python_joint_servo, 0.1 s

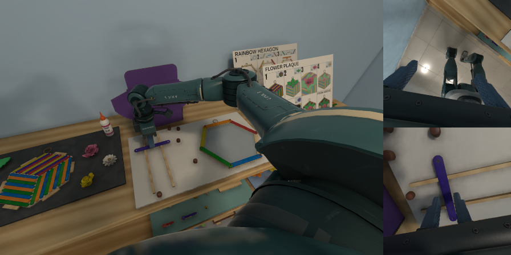R joints 79 38 -92 79 -97 79 -29, 533 -225 46, 0 1 -100, -94 34 1, 26. L joints -13 127 45 132 -45 85 -121, 275 220 332, 0 0 -100, 0 -100 0, 110. Torso joints 409. Base. Head -41 42. Camera 92 -55 524, 56 -49 -67, -66 -75 0
right.servo_j([1.370, 0.669, -1.610, 1.377, -1.688, 1.379, -0.503])
right.gripper.move(0.026)
left.servo_j([-0.227, 2.211, 0.794, 2.301, -0.791, 1.480, -2.115])
left.gripper.move(0.110)
torso.move(0.409)
base.move(0.000, 0.000, 0.000)
head.move(-0.721, 0.736)

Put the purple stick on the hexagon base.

right.servo_j([1.367, 0.671, -1.610, 1.375, -1.690, 1.375, -0.506])
